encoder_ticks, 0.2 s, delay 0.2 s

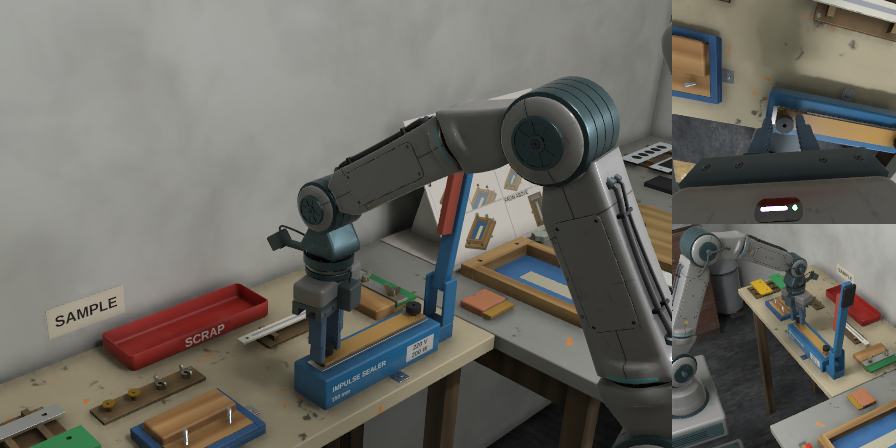R joints -21 21 -8 104 3 55 168, 526 123 81, 1 0 -100, 41 -91 0, 33. Torso joints 383. Camera -312 742 727, 73 -55 -40, -59 -81 3
1808,2289,1960,3231,2085,2668,3960,33,383

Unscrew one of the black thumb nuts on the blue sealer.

1864,2287,2030,3231,2056,2668,3769,0,383
